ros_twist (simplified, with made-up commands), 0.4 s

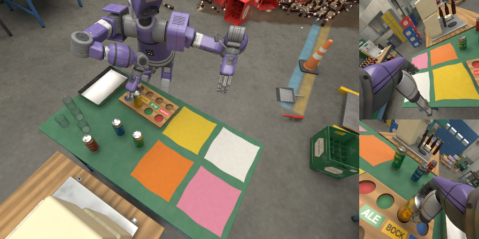R 382 -1 120, 0 0 -100, 93 -38 0, 46, tips 16 12 125, 24 74 125, 6 72 125, -10 43 55. L 358 459 339, 0 0 -100, -100 0 0, 96, tips 15 12 123, 21 -106 124, 4 -106 125, -13 -107 122. Base. Camera 1061 329 1035, -53 -4 -85, -18 98 6

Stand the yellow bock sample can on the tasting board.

right_twist: {linear: {x: 0.000, y: 0.000, z: 0.000}, angular: {x: 0.00, y: 0.00, z: 0.00}}
right_gripper: {position: 0.058}
right_thumb: {thumb_x: 0.000, thumb_y: -0.036, thumb_z: 0.002}
right_index: {index_x: 0.002, index_y: 0.032, index_z: 0.003}
right_middle: {middle_x: 0.000, middle_y: 0.032, middle_z: 0.003}
right_ring: {ring_x: 0.000, ring_y: -0.001, ring_z: 0.004}
left_twist: {linear: {x: 0.000, y: 0.000, z: 0.000}, angular: {x: 0.00, y: 0.00, z: 0.00}}
left_gripper: {position: 0.096}
left_thumb: {thumb_x: 0.000, thumb_y: 0.000, thumb_z: 0.000}
left_index: {index_x: 0.000, index_y: 0.000, index_z: 0.000}
left_middle: {middle_x: 0.000, middle_y: 0.000, middle_z: 0.000}
left_ring: {ring_x: 0.000, ring_y: 0.000, ring_z: 0.000}
cmd_vel: {linear: {x: 0.000, y: 0.000}, angular: {z: 0.000}}
